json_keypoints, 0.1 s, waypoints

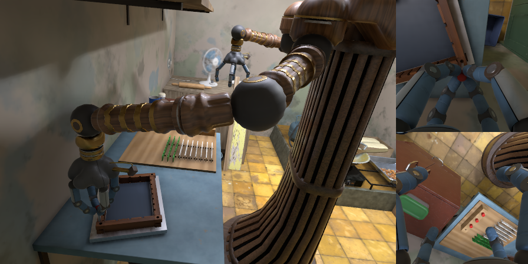R 372 -411 298, 0 0 -100, 0 100 0, 157, tips 0 -89 179, 89 0 179, 0 88 179, -88 0 179. L 638 640 116, 0 0 -100, -81 59 0, 12, tips 0 16 179, 16 0 179, 0 -16 179, -16 0 179. Base. Camera 262 1150 665, 17 -89 -43, -97 -22 8
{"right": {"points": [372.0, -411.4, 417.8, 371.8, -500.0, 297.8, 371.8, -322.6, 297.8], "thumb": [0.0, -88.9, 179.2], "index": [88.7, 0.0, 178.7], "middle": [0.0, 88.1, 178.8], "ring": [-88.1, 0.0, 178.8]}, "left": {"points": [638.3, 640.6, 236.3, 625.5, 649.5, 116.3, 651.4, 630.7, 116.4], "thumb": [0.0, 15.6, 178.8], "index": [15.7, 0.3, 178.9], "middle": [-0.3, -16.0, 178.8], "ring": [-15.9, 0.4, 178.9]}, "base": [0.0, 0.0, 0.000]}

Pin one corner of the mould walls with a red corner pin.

{"right": {"points": [372.1, -411.5, 417.8, 372.0, -500.1, 297.7, 372.0, -322.6, 297.9], "thumb": [0.0, -89.3, 179.6], "index": [89.1, 0.0, 178.7], "middle": [0.0, 88.4, 178.7], "ring": [-88.4, 0.0, 178.7]}, "left": {"points": [636.1, 639.5, 230.0, 627.8, 645.7, 110.1, 644.1, 634.0, 110.0], "thumb": [0.0, 7.4, 174.5], "index": [3.4, 0.3, 171.8], "middle": [-1.1, -4.9, 172.7], "ring": [-3.5, 0.4, 171.9]}, "base": [-0.2, 0.4, 0.000]}
